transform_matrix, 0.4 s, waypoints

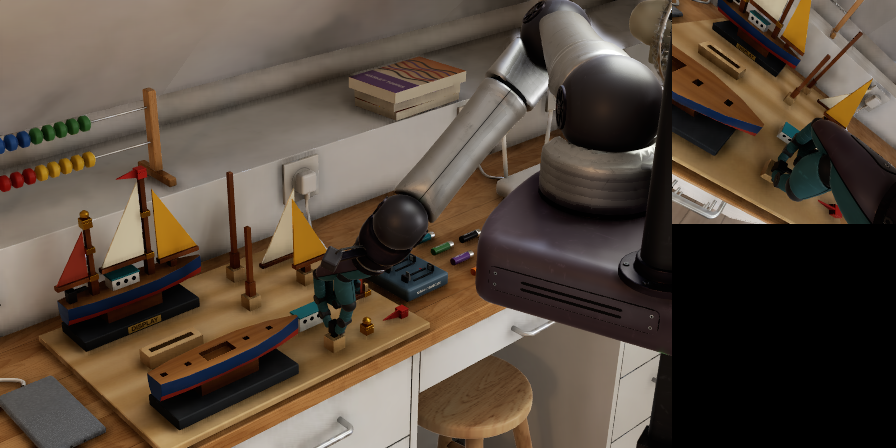R 465 -58 56, 1 5 -100, 96 -29 0, 3, tips 15 34 124, 16 60 125, 6 44 73, -10 40 64, -21 39 58. Base. Camera -260 1064 891, 48 -75 -45, -84 -54 -1
matrix: 0.291 0.957 0.014 0.465 0.955 -0.291 0.054 -0.058 0.056 -0.002 -0.998 0.056; gripper: 0.003; thumb: 0.015 0.034 0.124; index: 0.016 0.060 0.125; middle: 0.006 0.044 0.073; ring: -0.010 0.040 0.064; little: -0.021 0.039 0.058
base: 0.000 0.000 0.000

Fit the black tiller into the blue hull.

matrix: 0.291 0.957 0.014 0.465 0.955 -0.291 0.054 -0.057 0.056 -0.003 -0.998 0.083; gripper: 0.000; thumb: 0.016 0.037 0.123; index: 0.016 0.057 0.124; middle: 0.006 0.044 0.072; ring: -0.010 0.041 0.064
